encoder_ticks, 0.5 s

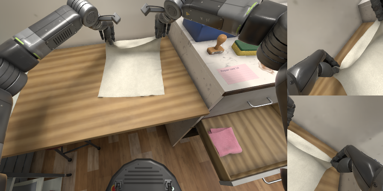R joints 109 17 -104 62 -104 51 -136, 723 -73 911, 9 2 -100, 98 17 9, 0, tips 16 46 123, 22 51 126, 2 50 126, -12 47 121, -28 49 109. L joints 92 29 -76 69 59 -61 32, 716 162 886, 9 -1 -100, -98 17 -9, 0, tips 13 -40 125, 22 -52 126, 2 -50 126, -13 -47 122, -28 -49 109. Torso joints 190. Base. Head 0 48. Camera 148 1 1260, 55 0 -84, 0 -100 0
3292,2243,867,2752,865,2633,500,0,16,46,123,22,51,126,2,50,126,-12,47,121,-28,49,109,3096,2380,1189,2830,2721,1349,2413,0,13,-40,125,22,-52,126,2,-50,126,-13,-47,122,-28,-49,109,190,0,0,2048,2048,2594

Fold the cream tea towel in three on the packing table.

3322,2314,815,2946,754,2615,683,0,21,84,97,18,24,112,6,35,118,-12,47,121,-28,49,109,3067,2446,1185,2967,2666,1347,2499,0,22,-87,95,18,-24,111,6,-36,117,-13,-47,122,-28,-49,109,190,0,0,2048,2048,2594
